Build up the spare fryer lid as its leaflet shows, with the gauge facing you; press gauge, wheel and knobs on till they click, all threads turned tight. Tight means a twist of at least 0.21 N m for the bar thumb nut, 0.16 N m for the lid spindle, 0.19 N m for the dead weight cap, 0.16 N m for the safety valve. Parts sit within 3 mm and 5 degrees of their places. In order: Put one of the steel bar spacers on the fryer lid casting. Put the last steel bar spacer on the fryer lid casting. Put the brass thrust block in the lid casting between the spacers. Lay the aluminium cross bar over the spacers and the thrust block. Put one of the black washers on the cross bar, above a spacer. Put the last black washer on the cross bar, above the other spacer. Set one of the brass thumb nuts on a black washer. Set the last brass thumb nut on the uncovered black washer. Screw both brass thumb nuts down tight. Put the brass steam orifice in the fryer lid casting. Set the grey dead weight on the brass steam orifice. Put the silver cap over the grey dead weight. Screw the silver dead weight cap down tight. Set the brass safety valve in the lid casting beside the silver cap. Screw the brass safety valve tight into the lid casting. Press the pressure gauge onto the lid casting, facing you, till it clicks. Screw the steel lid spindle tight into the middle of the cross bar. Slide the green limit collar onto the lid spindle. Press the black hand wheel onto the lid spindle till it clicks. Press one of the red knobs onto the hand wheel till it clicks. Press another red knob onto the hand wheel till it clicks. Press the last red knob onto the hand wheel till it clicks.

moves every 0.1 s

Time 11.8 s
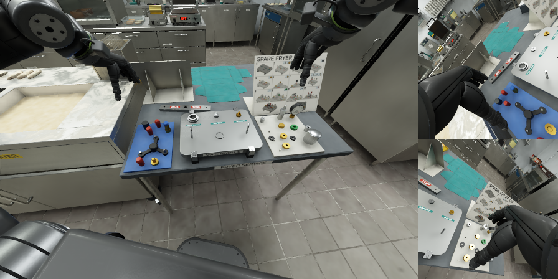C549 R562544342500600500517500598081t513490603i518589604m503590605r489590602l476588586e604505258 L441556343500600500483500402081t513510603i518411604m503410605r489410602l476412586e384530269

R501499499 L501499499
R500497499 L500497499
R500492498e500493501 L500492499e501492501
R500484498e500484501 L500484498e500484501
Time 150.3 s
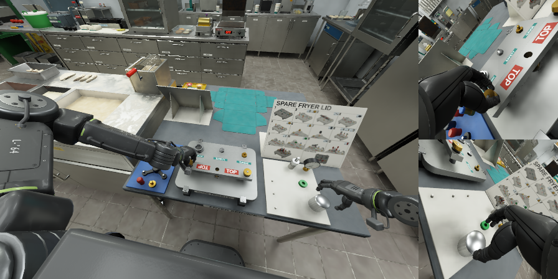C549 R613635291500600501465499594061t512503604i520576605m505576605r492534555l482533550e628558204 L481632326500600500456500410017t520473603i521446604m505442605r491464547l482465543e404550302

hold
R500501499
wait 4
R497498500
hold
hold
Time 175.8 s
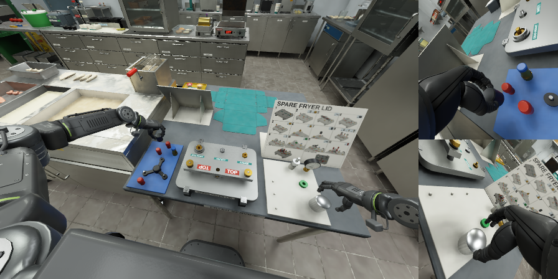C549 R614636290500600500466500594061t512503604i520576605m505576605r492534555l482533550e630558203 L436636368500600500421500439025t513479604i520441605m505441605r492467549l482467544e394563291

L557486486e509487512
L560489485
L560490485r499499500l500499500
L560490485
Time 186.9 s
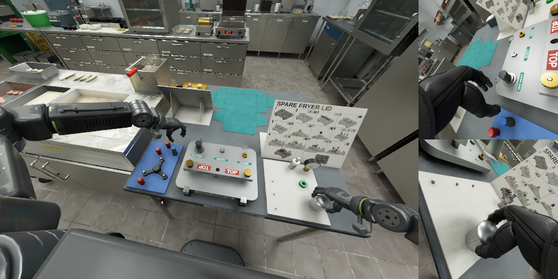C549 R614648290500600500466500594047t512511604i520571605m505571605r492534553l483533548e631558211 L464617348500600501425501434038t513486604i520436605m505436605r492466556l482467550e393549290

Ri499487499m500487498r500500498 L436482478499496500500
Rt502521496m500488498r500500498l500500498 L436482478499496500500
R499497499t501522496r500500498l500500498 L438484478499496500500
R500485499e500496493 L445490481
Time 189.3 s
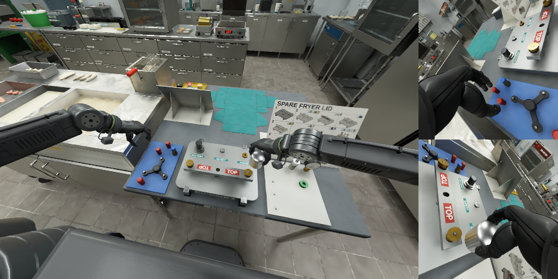C549 R550618323501600500447501585047t512510604i520570605m505570605r491536547l482535542e622555261 L433611338500600500429500429038t513486604i520436605m505436605r492466556l482467550e377555260

R441499530501494501500
R441499530501494500500
R441500531501495500500
R441499531501494500500
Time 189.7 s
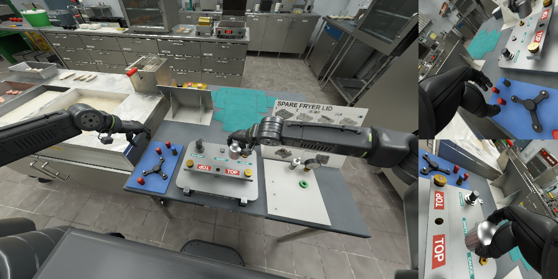C549 R527618336501600500440501580047t512510604i520570605m505570605r491536547l482535542e607556279 L433611338500600500429500429038t513486604i520436605m505436605r492466556l482467550e377555260

R441499531501494500500e447501539
R442499530501494501500e444502535
R442499530501495501500e443503530
R442499530501495501500e440506526
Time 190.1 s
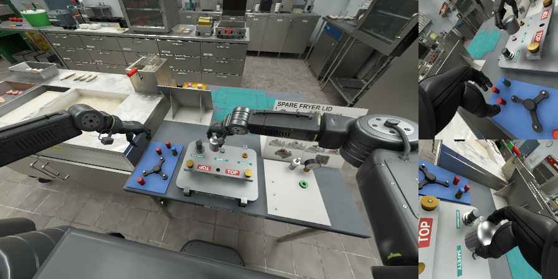C549 R506619346500600499435501576047t512510604i520570605m505570605r491536547l482535542e588557292 L433611338500600500429500429038t513486604i520436605m505436605r492466556l482467550e378555260

R444500530501495500500e437508522
R452506526501495500500e444512515
R464511519e455514509
R480511511502498501500e473511504
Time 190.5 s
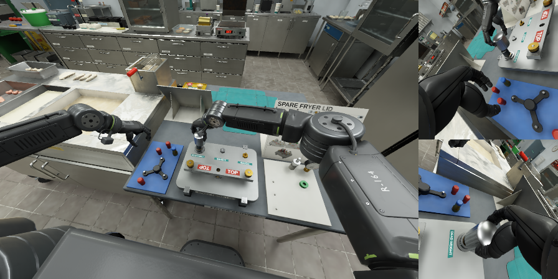C549 R490621354501600499431501572047t512510604i520570605m505570605r491536547l482535542e569560297 L433611338500600500429500429038t513486604i520436605m505436605r492466556l482467550e378555260

hold
hold
hold
hold
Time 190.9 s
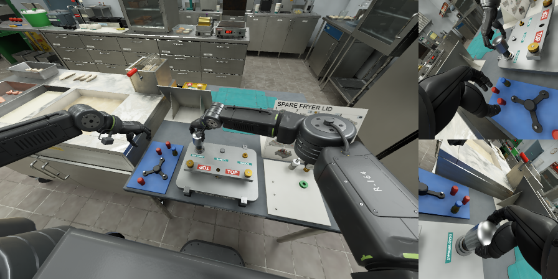C549 R489623356500600500431500572047t512510604i520570605m505570605r491536547l482535542e566562298 L433611338500600500429500429038t513486604i520436605m505436605r492466556l482467550e378555260

hold
hold
hold
R502498498 L502498498
hold
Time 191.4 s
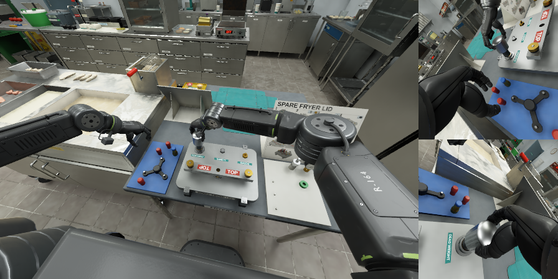C549 R489623356500600500431500572047t512510604i520570605m505570605r491536547l482535542e566562298 L433611338500600500429500429038t513486604i520436605m505436605r492466556l482467550e378555260

R502498498
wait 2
R501499499
hold
R501500499
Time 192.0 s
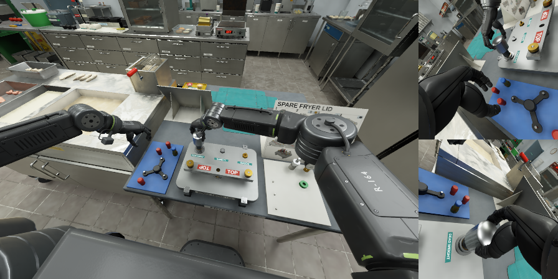C549 R489623356500600500431500572047t512510604i520570605m505570605r491536547l482535542e566562298 L434611338500600500429500429038t513486604i520436605m505436605r492466556l482467550e378555260

R501502499
R501504498
R501505498
R501505498
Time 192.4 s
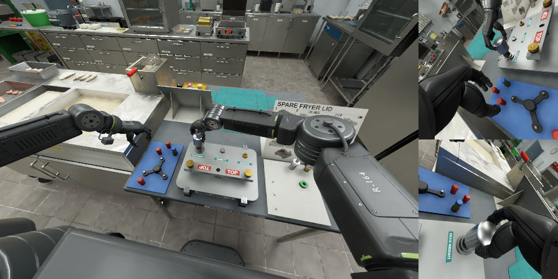C549 R489625356500600500431500572047t512510604i520570605m505570605r491536547l482535542e566563298 L434611338500600500429500429038t513486604i520436605m505436605r492466556l482467550e378555260

R501505499
R501505499
R501506499
R501506498
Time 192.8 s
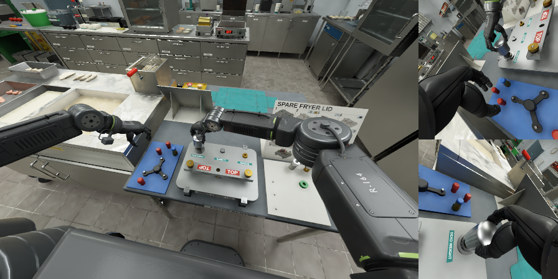C549 R489627356500600500431500572047t512510604i520570605m505570605r491536547l482535542e566564297 L434611338500600500429500429038t513486604i520436605m505436605r492466556l482467550e378555260

R501506498
R501505498500500500500
R501505499
R501505499
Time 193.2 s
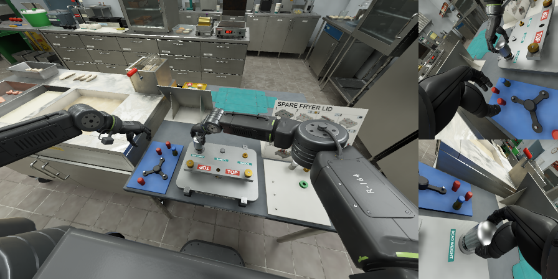C549 R489629356500600500431500572047t512510604i520570605m505570605r491536547l482535542e565566297 L434611338500600500429500429038t513486604i520436605m505436605r492466556l482467550e378555260

R501506499
R501506498
R501506498
R501505498
